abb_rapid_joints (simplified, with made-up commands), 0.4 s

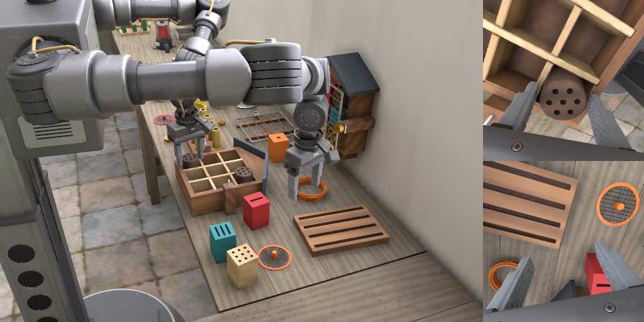R joints 97 20 -116 83 -67 9 34, 581 -197 947, 0 0 -100, -87 -49 0, 74. L joints 89 7 -119 127 -67 -17 137, 338 98 888, 0 0 -100, -93 -36 0, 59. Torso joints 801. Base. Camera 231 -1013 1585, 19 82 -54, 97 -23 0
T_ROB_R: MoveAbsJ [96.7,20.0,-115.7,83.0,-67.5,9.0,33.9], v10, fine, tool0;
T_ROB_R: g_MoveTo 74.2;
T_ROB_L: MoveAbsJ [89.4,7.3,-118.5,126.5,-66.7,-17.1,137.1], v10, fine, tool0;
T_ROB_L: g_MoveTo 59.4;
Set_torso [800.7];
Set_base [0.0,0.0,0.0];

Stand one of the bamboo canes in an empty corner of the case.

T_ROB_L: MoveAbsJ [89.7,7.4,-118.3,126.8,-66.7,-16.9,137.4], v10, fine, tool0;
T_ROB_L: g_MoveTo 65.3;
